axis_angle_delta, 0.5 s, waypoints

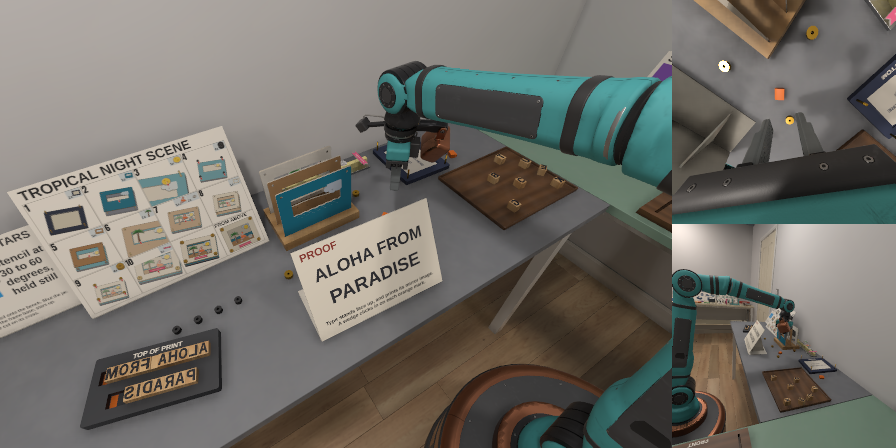R 676 -25 131, 0 1 -100, 69 -73 -1, 33. Base. Camera 253 432 632, 57 -37 -73, -59 -80 -6

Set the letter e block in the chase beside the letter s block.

position: -3.3 -16.2 0.0; rotation: -0.06 -0.04 -1.00 6.2
base: 0.0 0.0 0.0
